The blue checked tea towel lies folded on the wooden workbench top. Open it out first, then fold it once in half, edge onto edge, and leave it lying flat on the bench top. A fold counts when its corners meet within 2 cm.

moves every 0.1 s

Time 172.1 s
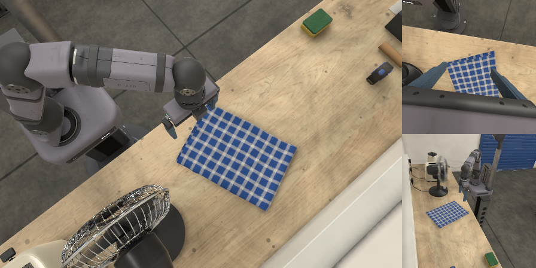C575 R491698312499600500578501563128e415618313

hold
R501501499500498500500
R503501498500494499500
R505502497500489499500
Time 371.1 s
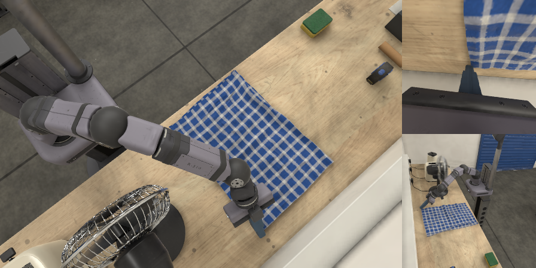C575 R541727232533577445586500551000e449650294

hold
hold
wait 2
R500501500
R501502500
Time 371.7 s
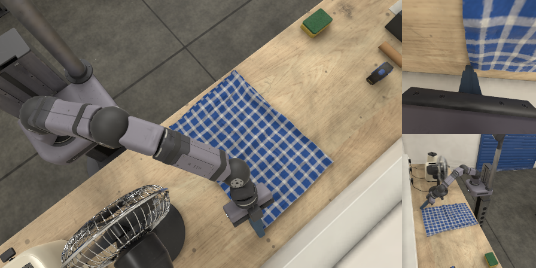C575 R541728232533577445586500551000e449650294

hold
R500502501
R498502504
R495502507
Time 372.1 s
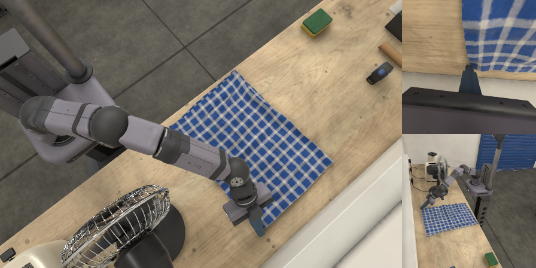C575 R541729233533577445586500551000e449650294

R493502508
R492502509
R492502509
R494502508
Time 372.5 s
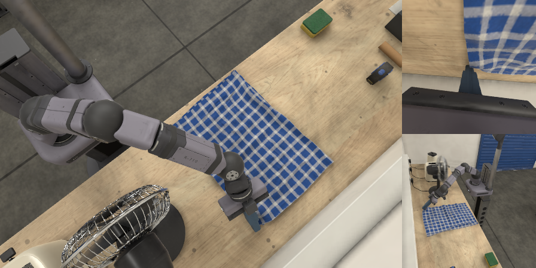C575 R538729236533576445586500551000e447646296

R497502504
hold
hold
R503502502
R507502504
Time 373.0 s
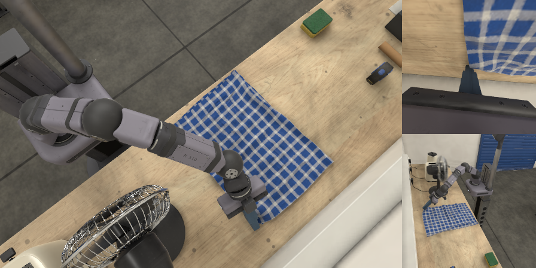C575 R538729237533577445586500551000e447645296

R510501506
R511501506
R510500506
R508500506
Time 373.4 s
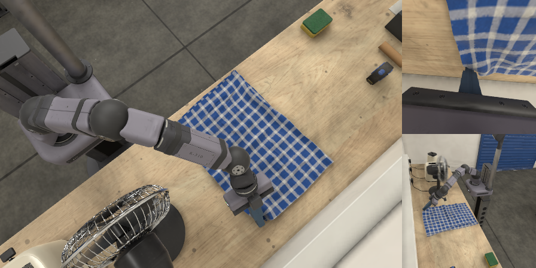C575 R542728239532577445586501551000e449649297

R505501503
hold
hold
R500495499
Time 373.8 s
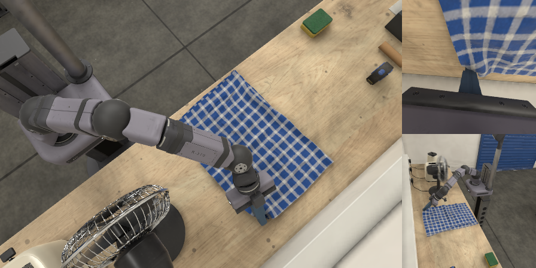C575 R543728240533577445586500551000e450650298

R500488498500500500540
R499481498500500500540
R498479499500500500540
R499483500500500500539
